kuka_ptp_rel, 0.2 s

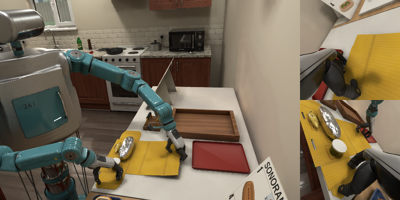R joints 41 2 -53 76 38 -61 -13, 462 79 16, 1 0 -100, 46 89 1, 62, tips 14 6 124, 21 83 125, 4 83 125. L joints 59 45 -70 61 62 -44 17, 583 375 8, -11 1 -99, -99 4 11, 29, tips 16 -17 107, 16 -78 108, 6 -43 74. Torso joints 389. Base. Camera 1086 -250 670, -66 63 -41, 71 70 -7

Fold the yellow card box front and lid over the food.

R: PTP_REL {A1 -0.06, A2 -0.05, A3 -0.03, A4 -0.33, A5 0.06, A6 0.26, A7 -0.18}
R: GRIP(58.0)
R: SET_thumb({thumb_x 0.1, thumb_y -1.0, thumb_z 0.8})
L: PTP_REL {A1 -1.32, A2 1.95, A3 -1.62, A4 4.96, A5 -8.13, A6 3.14, A7 12.16}
L: GRIP(27.0)
L: SET_index({index_x -0.8, index_y 1.3, index_z -0.3})
SET_torso({t1 1.4})
